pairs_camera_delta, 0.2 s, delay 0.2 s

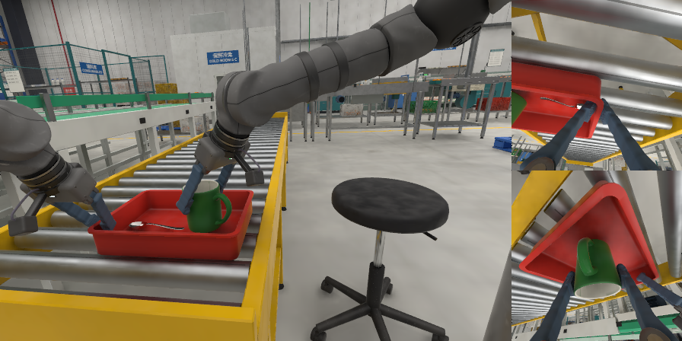R -119 59 542, -42 70 58, -60 27 -76, 80. L -326 120 531, 11 68 73, -99 1 14, 3. Camera 304, -5 -95 -30

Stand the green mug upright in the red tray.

R: position x=+2 y=+18 z=+4 rotation rx=-0.1 ry=+0.0 rz=-0.1 grip=-9 | L: position x=+0 y=+0 z=+0 grip=-3
